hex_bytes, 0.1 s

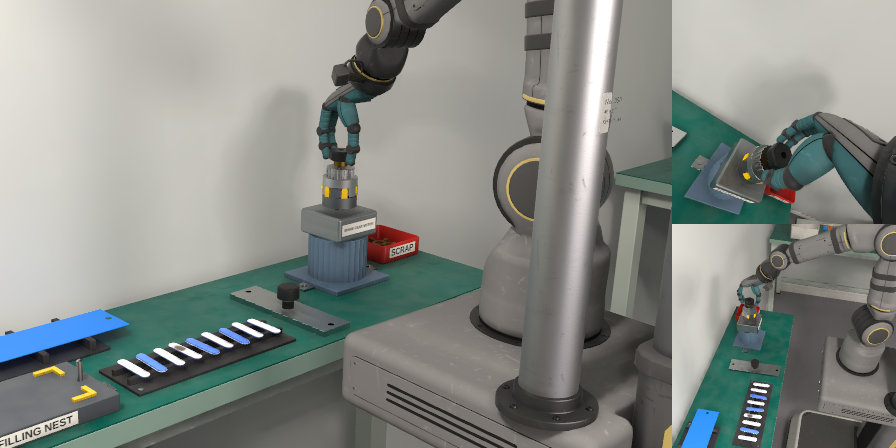R 16 277 1308, 1 100 -1, -52 2 85, 40, tips 13 13 105, 20 65 106, 5 65 106. Base. Camera 1264, 1 28 96, 100 -3 0

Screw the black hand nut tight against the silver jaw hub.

7FA7FF8007FD7FC683824800800800800800800800800800800800800
